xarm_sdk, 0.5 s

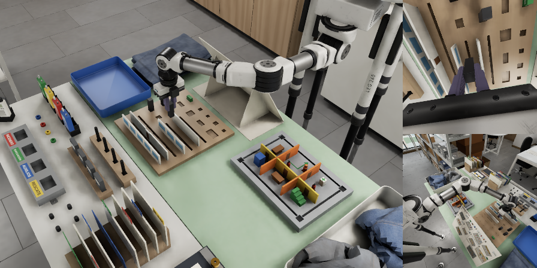R 696 -414 138, 0 -1 -100, -97 23 -1, 19. Base. Camera 1493 402 1138, -54 -45 -71, -64 77 0
arm.set_servo_cartesian([695.9, -414.0, 138.3, -179.7, -0.3, -103.5])
arm.set_gripper_position(148)
base.move(0.0, 0.0, 0.0)

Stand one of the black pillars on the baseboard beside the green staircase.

arm.set_servo_cartesian([713.0, -282.5, 139.0, -180.1, 0.0, -103.9])
arm.set_gripper_position(2)
